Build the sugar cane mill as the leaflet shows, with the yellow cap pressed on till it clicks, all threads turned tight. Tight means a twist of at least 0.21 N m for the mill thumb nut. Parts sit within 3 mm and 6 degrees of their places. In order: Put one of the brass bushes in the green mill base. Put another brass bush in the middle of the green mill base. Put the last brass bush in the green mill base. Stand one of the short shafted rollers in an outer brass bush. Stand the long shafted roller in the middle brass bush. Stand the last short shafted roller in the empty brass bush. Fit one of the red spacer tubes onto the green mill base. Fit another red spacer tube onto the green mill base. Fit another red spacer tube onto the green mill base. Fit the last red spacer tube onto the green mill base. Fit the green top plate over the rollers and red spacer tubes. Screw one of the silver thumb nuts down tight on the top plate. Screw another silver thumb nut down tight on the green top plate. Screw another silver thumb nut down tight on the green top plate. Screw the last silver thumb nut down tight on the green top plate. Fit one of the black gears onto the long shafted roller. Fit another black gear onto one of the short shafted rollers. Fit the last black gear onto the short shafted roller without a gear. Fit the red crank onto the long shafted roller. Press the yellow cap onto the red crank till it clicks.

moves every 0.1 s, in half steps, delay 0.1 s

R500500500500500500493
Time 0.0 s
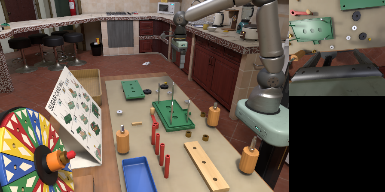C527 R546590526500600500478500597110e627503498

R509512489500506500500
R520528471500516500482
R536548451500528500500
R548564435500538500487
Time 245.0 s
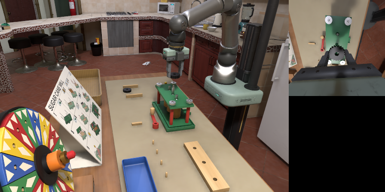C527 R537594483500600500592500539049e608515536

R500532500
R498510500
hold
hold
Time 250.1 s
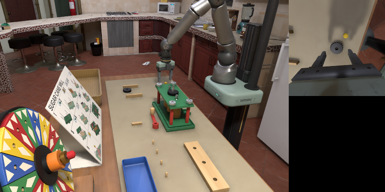C527 R534634572500600500590500543072e594510561

R500550500
R500542500500500500484
R500528500
R500512500
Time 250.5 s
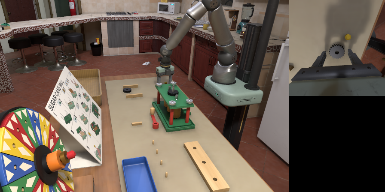C527 R534644572500600500590500543057e588513559

R502502500
hold
R500500500500500500460
R500500500500500500460
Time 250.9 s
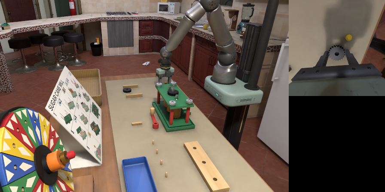C527 R535644572500600500590500543049e588514559

R498500500500500500490
R500500500500500500490
R500500500500500500490
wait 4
R499478494
R500456484
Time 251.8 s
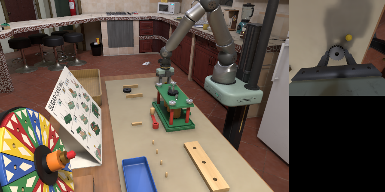C527 R534643572500600500590500543049e589513559

R501442456
R499436428500502500500
R499432409
R500432403500502500500
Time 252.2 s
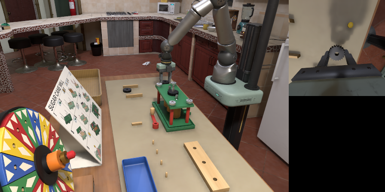C527 R534629557500600500591500542049e600508557

R498434402
R498434402
R500434401498502500500
R500434401
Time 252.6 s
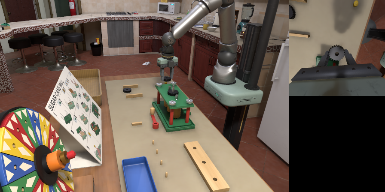C527 R534614536500600500591500541049e608506555

R500434401500502500500
R500434401
R500436401
R498440403500502500500e503514461
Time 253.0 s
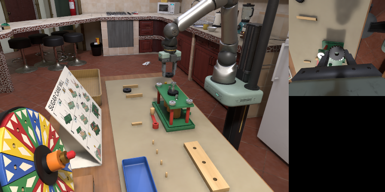C527 R534600514500600500592500540049e610507550

R499454409
R501476423
R500512450
R499544474
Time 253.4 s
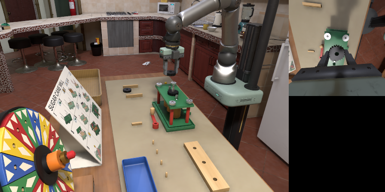C527 R534595497500600501592500540049e609511541

R499554490
R500550498
R500530502
R498508502500502500500
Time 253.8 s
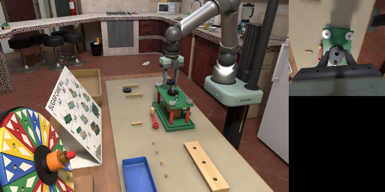C527 R534605496500600501592500540049e607514538

hold
R500498500
hold
hold
R500508500500498500500
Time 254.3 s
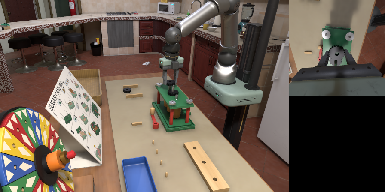C527 R534605496500600501592500539049e607514538

R500516498
R500516500500498500500
R500514502
R498514500
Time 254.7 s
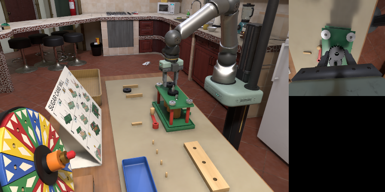C527 R534609496500600500592500540049e606514537

R500518500
R500518500
R500516500
R500510498
